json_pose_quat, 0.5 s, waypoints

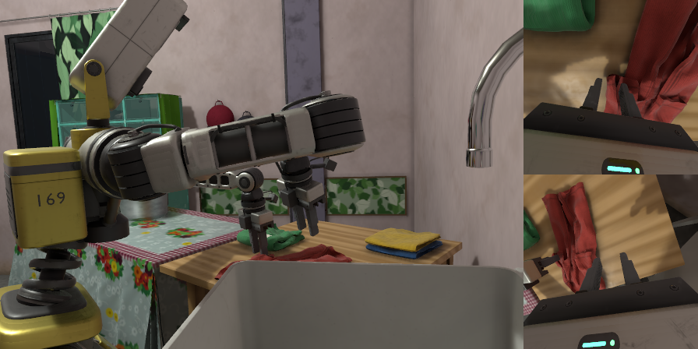R 459 -127 152, 30 14 -95, 0 -99 -14, 33. L 480 114 37, 10 1 -99, 0 -100 -1, 31. Base. Camera -169 -877 400, 56 82 -12, 82 -56 -5
{"right": {"position": [0.459, -0.127, 0.152], "rotation": [0.071, -0.986, 0.009, -0.149], "gripper": 0.033}, "left": {"position": [0.480, 0.114, 0.037], "rotation": [0.003, -0.999, -0.001, -0.052], "gripper": 0.031}, "base": [0.000, 0.000, 0.000]}

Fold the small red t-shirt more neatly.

{"left": {"position": [0.480, 0.114, 0.032], "rotation": [0.003, -0.999, -0.001, -0.053], "gripper": 0.028}}
